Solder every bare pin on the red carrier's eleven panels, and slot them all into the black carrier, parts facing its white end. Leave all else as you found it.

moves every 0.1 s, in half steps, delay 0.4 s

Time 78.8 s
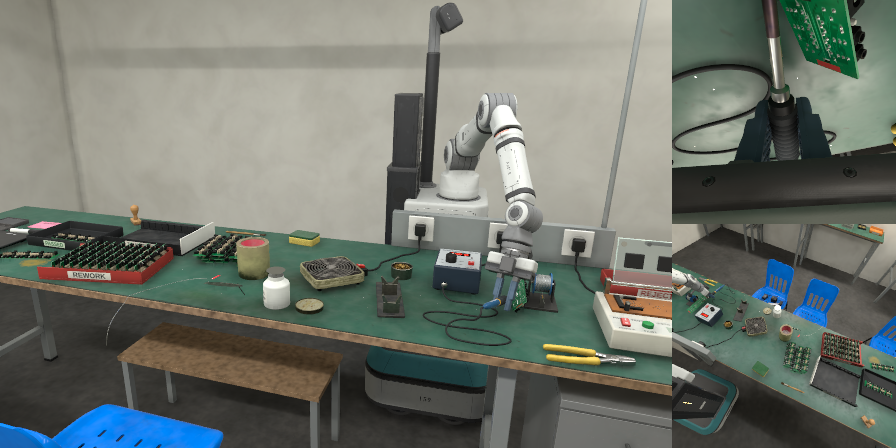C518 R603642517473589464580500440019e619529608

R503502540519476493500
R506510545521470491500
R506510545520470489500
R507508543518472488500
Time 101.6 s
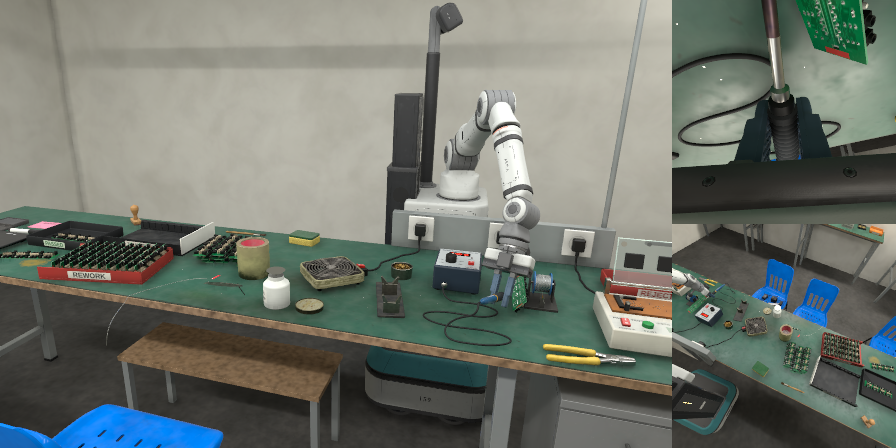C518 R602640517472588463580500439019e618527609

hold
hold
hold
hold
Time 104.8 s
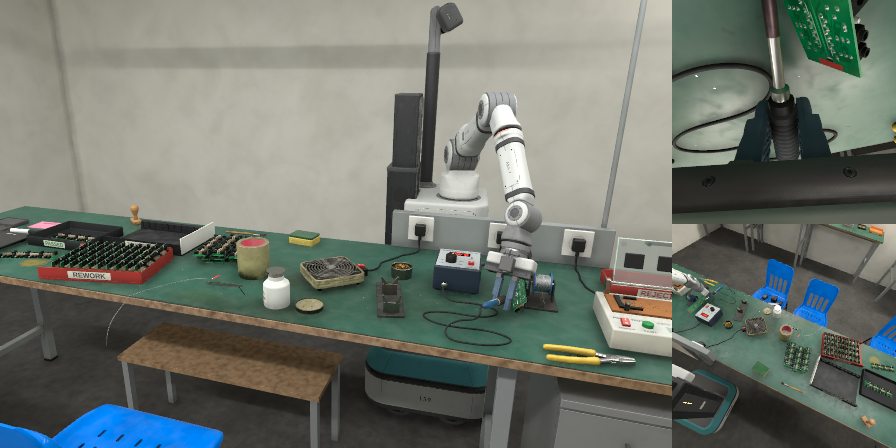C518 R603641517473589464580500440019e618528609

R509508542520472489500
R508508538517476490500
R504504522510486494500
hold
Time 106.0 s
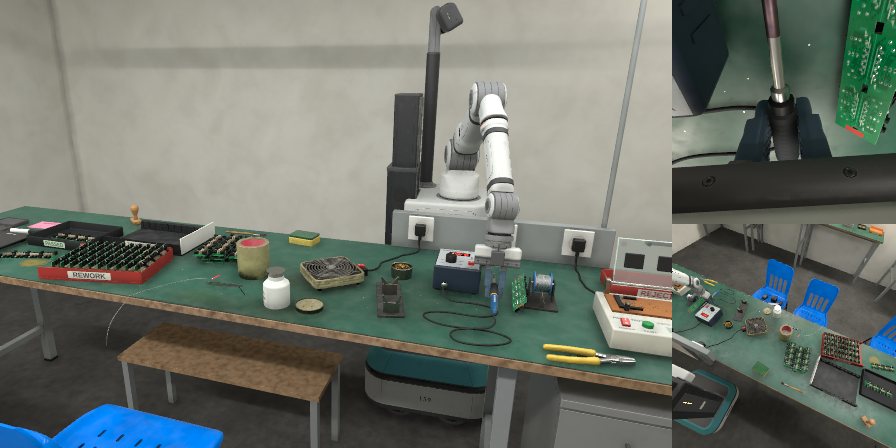C518 R604642533494598480596500471019e612521613

hold
hold
hold
hold
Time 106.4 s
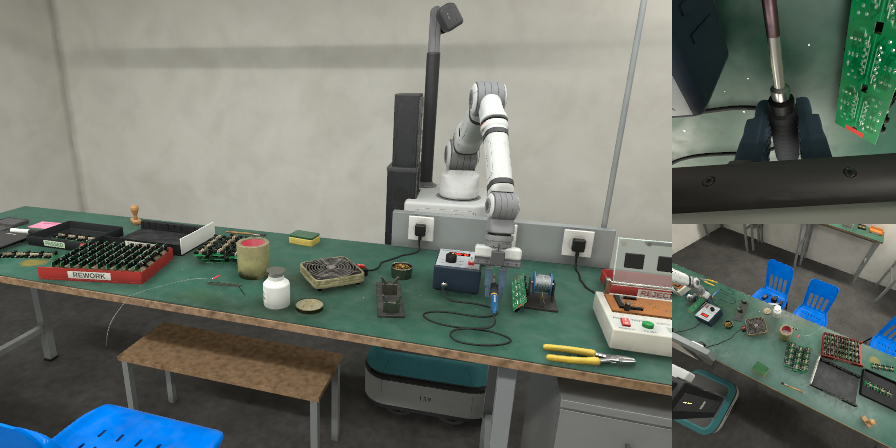C518 R604642533494598480596500471019e612521613

hold
hold
hold
hold
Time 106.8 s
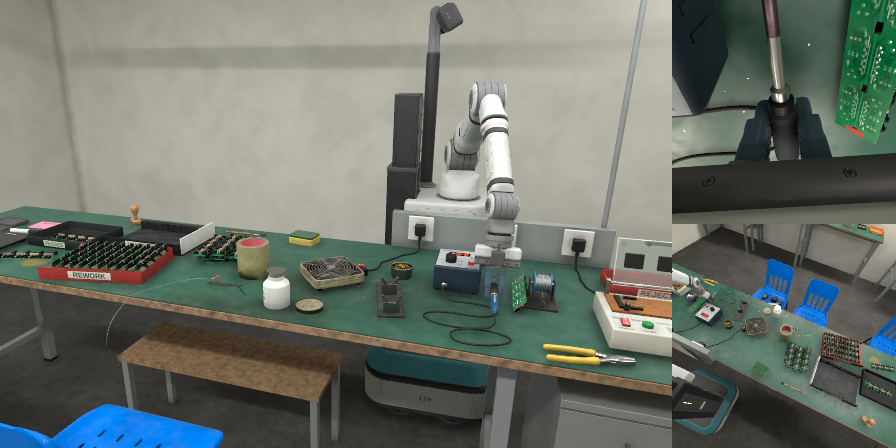C518 R604642533494598480596500471019e612521613

hold
hold
hold
hold
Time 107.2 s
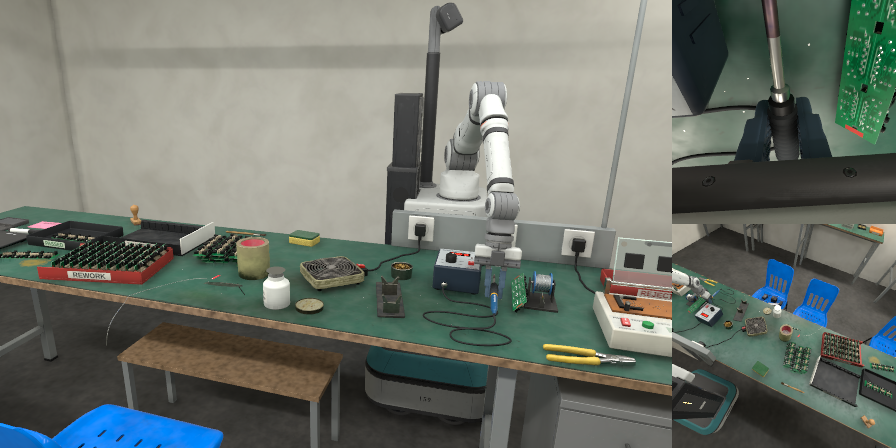C518 R604642533494598480596500471019e612521613

hold
hold
R496490478495512503500
R489480456490524506500
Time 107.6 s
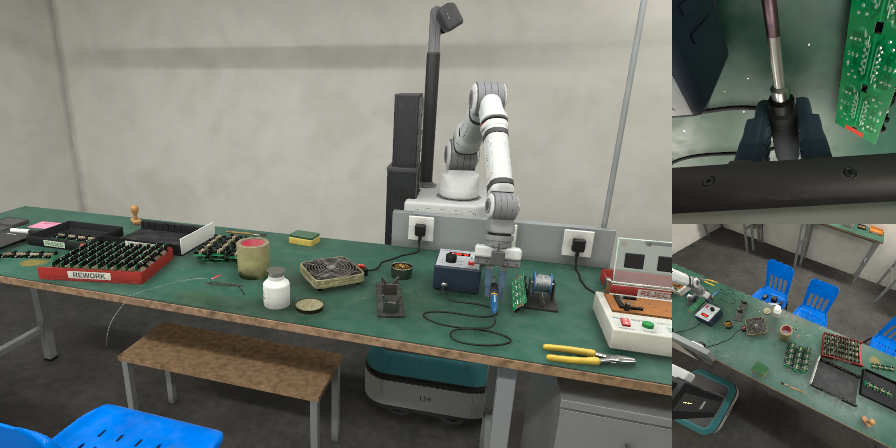C518 R604642533494598480596500471019e612521613

R489476443490530508500
R487476442488532507500
R487474440488532507500
R489474443488532507500
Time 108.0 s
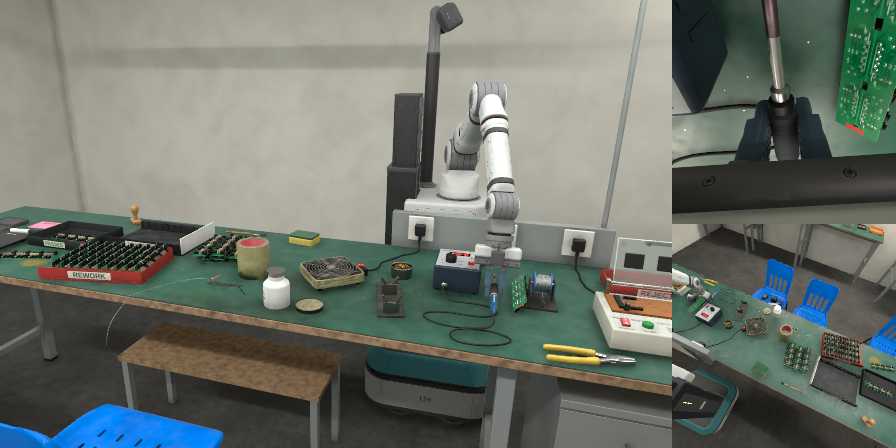C518 R604641531493597479595500467019e612522613

R493478448488532507500
R500482454488532507500
R508488463490532508500
R514494471492534508500
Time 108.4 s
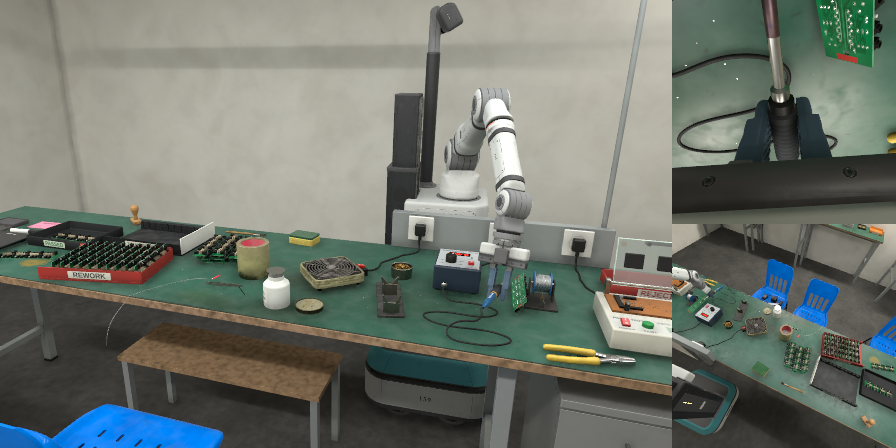C518 R601636519482595474584501447019e614526610

R522498479494534507500
R525502484494532507500
R522508489496524505500
R516516494497516503500
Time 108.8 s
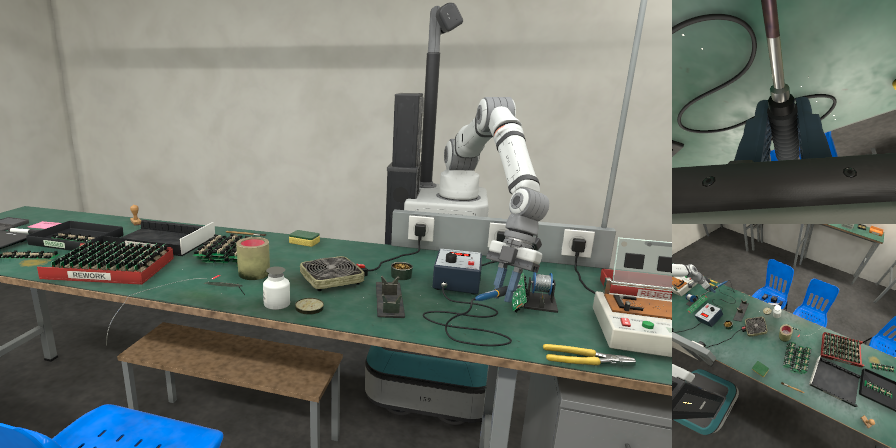C518 R601632509471592472569500428019e618533606

R509518496
R502514499
R500508500
hold
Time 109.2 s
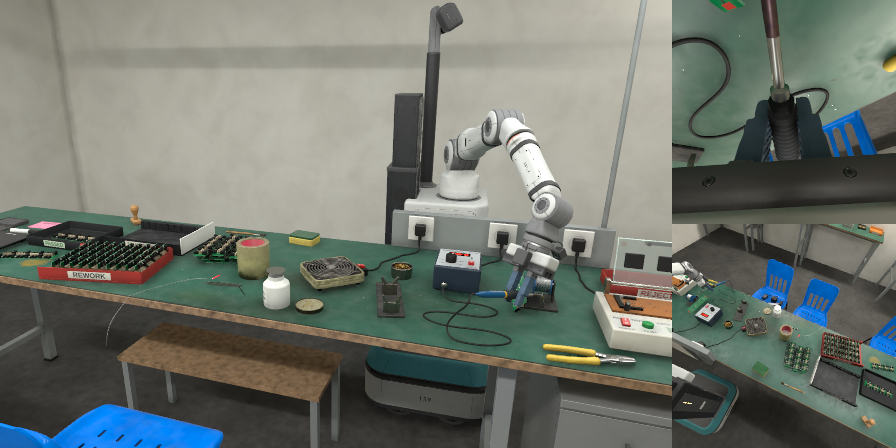C518 R606633505461589477551500414019e624541603

hold
hold
hold
hold
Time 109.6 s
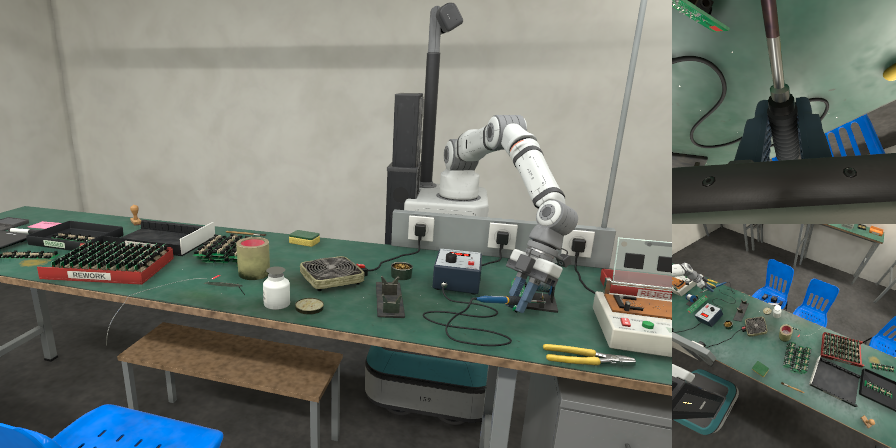C518 R607636505460589477548500412019e625544602

hold
hold
hold
hold
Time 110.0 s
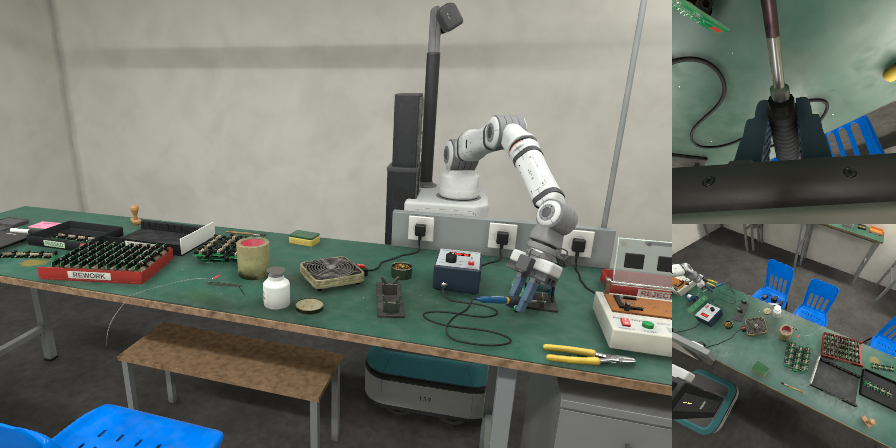C518 R607636505460589477548499413019e625544602

hold
hold
hold
hold
